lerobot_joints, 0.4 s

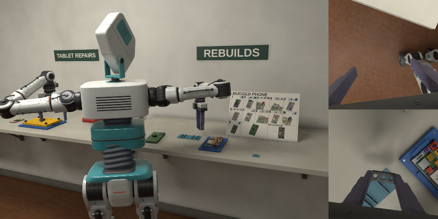R joints 61 101 -65 116 -87 84 96, 311 -488 67, 0 0 -100, -98 -17 0, 55. L joints 135 98 -107 129 104 -115 35, 269 409 180, 0 0 -100, 0 -100 0, 128. Torso joints 385. Base. Camera -1397 -172 616, 97 -5 -24, -6 -100 -4
{"right_j1.pos": 60.7, "right_j2.pos": 101.1, "right_j3.pos": -65.5, "right_j4.pos": 115.7, "right_j5.pos": -87.0, "right_j6.pos": 83.6, "right_j7.pos": 95.6, "right_grip.pos": 43, "left_j1.pos": 134.5, "left_j2.pos": 97.9, "left_j3.pos": -106.7, "left_j4.pos": 129.4, "left_j5.pos": 103.9, "left_j6.pos": -114.6, "left_j7.pos": 35.4, "left_grip.pos": 100, "t1.pos": 385.3, "forward.pos": 0.0, "left.pos": 0.0, "turn_left.pos": 0.0}

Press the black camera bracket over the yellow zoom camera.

{"right_j1.pos": 62.0, "right_j2.pos": 119.1, "right_j3.pos": -76.2, "right_j4.pos": 114.1, "right_j5.pos": -82.2, "right_j6.pos": 74.5, "right_j7.pos": 101.8, "right_grip.pos": 37, "left_j1.pos": 134.5, "left_j2.pos": 97.9, "left_j3.pos": -106.8, "left_j4.pos": 129.5, "left_j5.pos": 103.8, "left_j6.pos": -114.5, "left_j7.pos": 35.5, "left_grip.pos": 100, "t1.pos": 385.5, "forward.pos": 0.0, "left.pos": 0.0, "turn_left.pos": 0.0}
